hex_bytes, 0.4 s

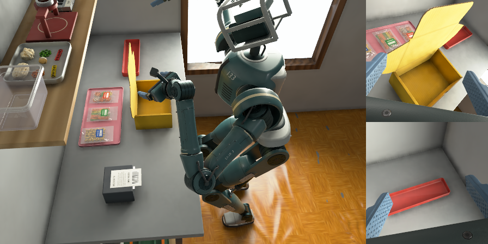R -126 733 1459, -78 57 27, 16 -24 96, 100. L -112 795 903, -55 48 69, 68 -22 70, 104. Base. Camera 1117, 0 74 67, 100 0 0

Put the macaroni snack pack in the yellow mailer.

7826BF8C4AA58966D31F964A80599BA2565767D8AB800800800
